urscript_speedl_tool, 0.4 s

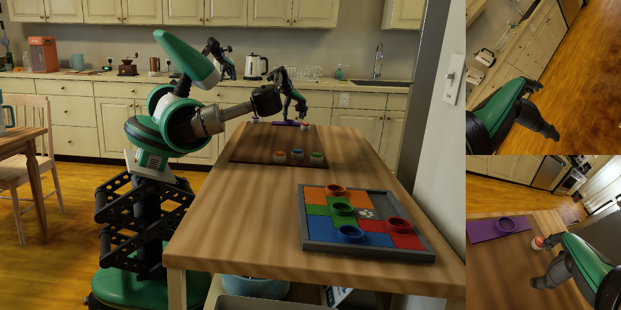R 289 342 1607, 0 100 -1, 90 0 43, 72, tips 15 3 125, 24 90 126, 6 90 126, -10 40 66, -22 39 59. L -23 227 2046, 0 100 0, -66 0 -75, 96, tips 15 12 123, 21 -106 124, 4 -106 125, -12 -107 122, -28 -104 102. Base. Camera 1284, 1 32 95, 100 -2 0

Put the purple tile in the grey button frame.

speedl(in_tool([0.201, 0.098, 0.000, 0.01, -0.01, -0.46]), a=5) # right
rq_move(62) # right
set_thumb([0.000, 0.000, 0.000]) # right
set_index([0.000, 0.000, 0.000]) # right
set_middle([0.000, 0.000, 0.000]) # right
set_ring([0.000, 0.000, 0.000]) # right
set_little([0.000, 0.000, 0.000]) # right
speedl(in_tool([0.000, 0.000, 0.000, 0.00, 0.00, 0.00]), a=5) # left
rq_move(0) # left
set_thumb([0.000, 0.000, 0.000]) # left
set_index([0.000, 0.000, 0.000]) # left
set_middle([0.000, 0.000, 0.000]) # left
set_ring([0.000, 0.000, 0.000]) # left
set_little([0.000, 0.000, 0.000]) # left
set_base([0.000, 0.000, 0.000])
